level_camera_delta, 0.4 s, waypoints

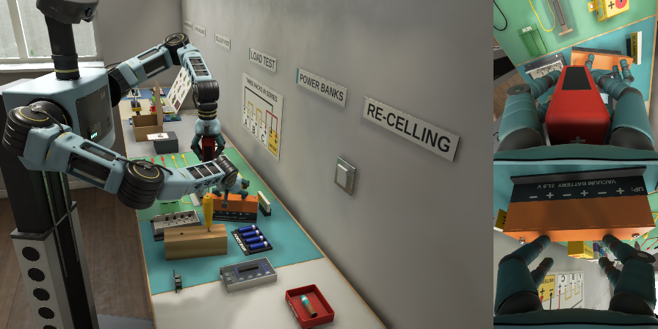R -34 652 1179, 10 70 71, -99 0 13, 69, tips 18 -42 131, 19 44 132, -19 43 131, -19 -43 131. L -116 517 1183, 1 100 3, 100 -1 1, 35, tips 19 25 130, 19 -26 131, -19 -24 130, -19 23 130. Base. Camera 762, 1 42 91, 100 -3 0

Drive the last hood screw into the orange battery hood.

R499510500500500500507t501497500i500505500m500500500r500500500 L538433498500500500486t499469486i502548468m502545471r502456474 B500500500
